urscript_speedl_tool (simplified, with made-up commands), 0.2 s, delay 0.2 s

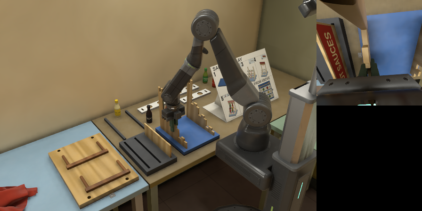R 53 940 1294, 3 100 -4, 83 0 56, 8. Base. Camera 1844, -1 53 85, 100 3 0

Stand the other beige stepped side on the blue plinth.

speedl(in_tool([-0.008, 0.002, 0.020, 0.00, 0.05, -0.01]), a=5)
rq_move(254)
set_base([0.000, 0.000, 0.00])
